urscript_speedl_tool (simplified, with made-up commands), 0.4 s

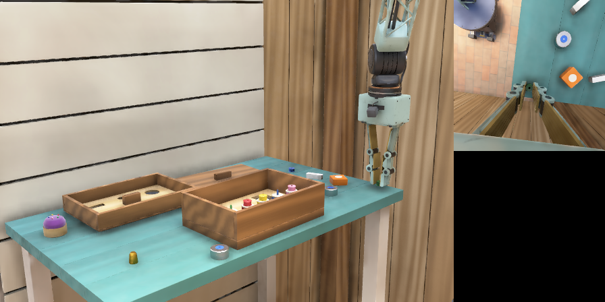R 435 447 1447, 0 100 0, -66 0 75, 19. Base. Camera 484, -1 24 97, 100 2 0

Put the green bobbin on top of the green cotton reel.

speedl(in_tool([0.200, 0.020, -0.098, 0.00, 0.00, 0.00]), a=5)
rq_move(232)
set_base([0.000, 0.000, 0.000])
